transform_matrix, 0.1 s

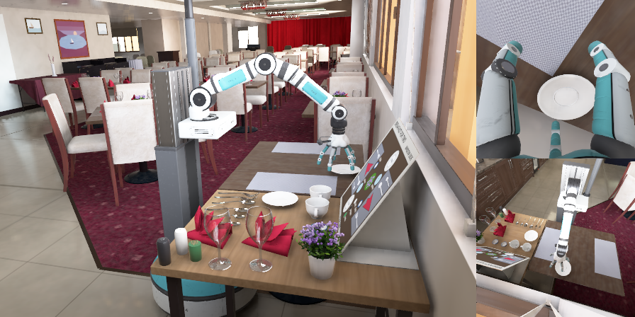R 718 47 67, 1 0 -100, 37 93 0, 158, tips 0 -89 147, 84 -28 147, 52 72 147, -52 72 147, -84 -27 147. Base. Camera 765 -1757 659, -28 91 -30, 96 28 -4
matrix: -0.929 0.370 0.008 0.718 0.370 0.929 0.001 0.047 -0.007 0.004 -1.000 0.067; gripper: 0.158; thumb: 0.000 -0.089 0.147; index: 0.084 -0.028 0.147; middle: 0.052 0.072 0.147; ring: -0.052 0.072 0.147; little: -0.084 -0.027 0.147
base: 0.000 0.000 0.000

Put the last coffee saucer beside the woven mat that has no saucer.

matrix: -0.947 0.320 -0.005 0.692 0.320 0.947 -0.002 0.003 0.004 -0.003 -1.000 0.079; middle: 0.053 0.072 0.147; ring: -0.052 0.072 0.146; little: -0.085 -0.027 0.147
